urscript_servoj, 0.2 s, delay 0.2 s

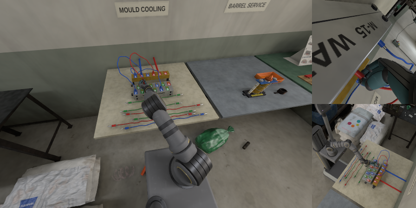R joints -32 62 -29 82 -6 -50 -58, 725 141 106, 96 -27 -6, 28 96 1, 0, tips 11 37 102, 19 45 105, 4 37 101. Torso joints 558. Base. Head -9 52. Camera 13 146 674, 62 -9 -78, -15 -99 0
servoj([-0.5584, 1.0864, -0.5122, 1.4298, -0.0996, -0.8811, -1.0184])
rq_move(255)
set_thumb([0.011, 0.037, 0.102])
set_index([0.019, 0.045, 0.105])
set_middle([0.004, 0.037, 0.101])
set_torso([0.558])
set_base([0.000, 0.000, 0.0000])
set_head([-0.1489, 0.8991])

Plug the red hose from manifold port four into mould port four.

servoj([-0.5659, 1.1100, -0.5022, 1.4434, -0.0837, -0.8938, -1.0329])
set_thumb([0.018, 0.067, 0.082])
set_index([0.015, 0.027, 0.096])
set_middle([0.003, 0.028, 0.095])
set_torso([0.557])
